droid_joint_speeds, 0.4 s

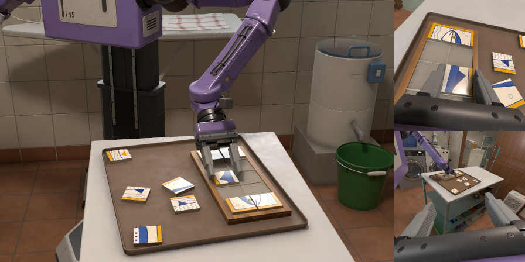R joints 137 128 52 142 115 77 -101, 321 -207 305, 22 95 -23, 93 -13 34, 94. L joints 28 99 110 119 -13 58 99, 441 548 40, 64 48 -59, 60 -80 0, 54. Torso joints 790. Camera 1464 895 643, -84 -34 -42, -38 93 1

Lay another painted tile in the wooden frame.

[0.00, 0.00, 0.00, 0.00, 0.00, 0.00, 0.00, 0.00, 0.00, 0.00, -0.01, 0.00, -0.02, 0.01, 0.01, 0.27, 0.000]
